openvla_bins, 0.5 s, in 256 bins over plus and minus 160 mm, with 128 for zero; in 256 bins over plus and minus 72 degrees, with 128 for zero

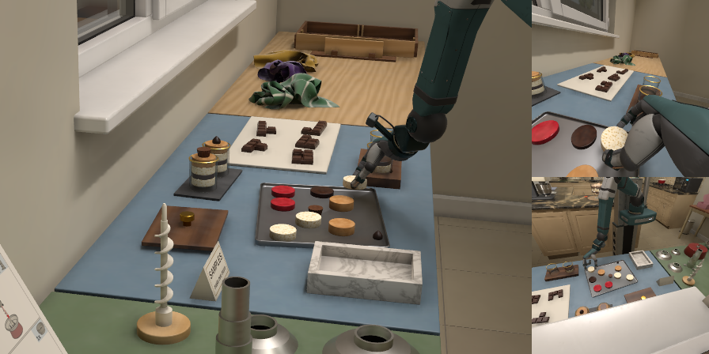R 192 2 1874, -59 73 35, 16 -32 93, 27, tips 15 16 124, 15 73 125, 6 44 67. Camera 1439, 4 -94 -33

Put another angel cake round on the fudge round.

161 55 165 128 138 131 32 128 128 128 128 128 128 128 128 128
